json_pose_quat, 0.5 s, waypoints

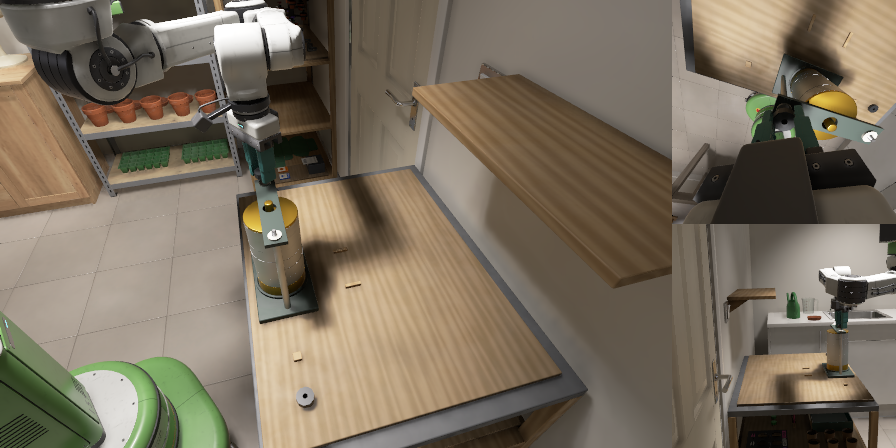R 506 -188 259, 0 0 -100, 1 -100 0, 30. Base. Camera 203 -724 658, 50 54 -67, 72 -69 -2
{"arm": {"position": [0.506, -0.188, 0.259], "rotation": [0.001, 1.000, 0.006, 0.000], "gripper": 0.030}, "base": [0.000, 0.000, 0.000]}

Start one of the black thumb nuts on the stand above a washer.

{"arm": {"position": [0.506, -0.188, 0.252], "rotation": [-0.001, 0.991, -0.132, 0.003], "gripper": 0.001}, "base": [0.000, 0.000, 0.001]}
